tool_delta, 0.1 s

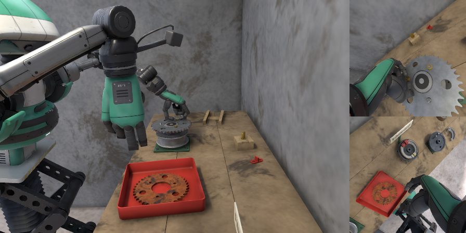R -92 190 486, -6 76 64, 6 65 -76, 39, tips 16 19 124, 24 74 125, 6 73 125, -10 40 66, -22 39 60. L -16 340 949, -1 100 0, -100 -1 0, 10, tips 18 -30 107, 18 -65 108, 7 -44 74, -10 -41 65, -21 -39 58. Base. Camera 1249, -2 32 95, 100 7 0

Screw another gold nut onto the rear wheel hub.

R500501500500500500499t500500500i500500500m500500500r500500499l501500500 L500499500500499439499t500500500i500500500m500500500r500500500l500500501 B500500500
